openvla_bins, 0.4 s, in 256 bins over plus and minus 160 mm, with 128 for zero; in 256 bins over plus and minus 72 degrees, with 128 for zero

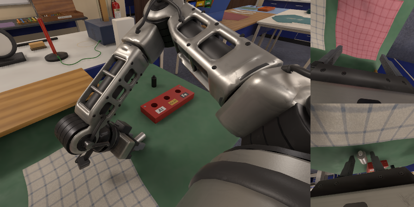R -64 119 451, 39 30 87, -76 -43 49, 45. L -437 209 132, 0 76 66, -72 46 -52, 110. Base. Head -44 41. Camera 404, 0 -76 -65

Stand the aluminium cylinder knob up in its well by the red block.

128 129 129 128 127 127 12 128 128 128 128 128 128 255 128 128 128 128 128
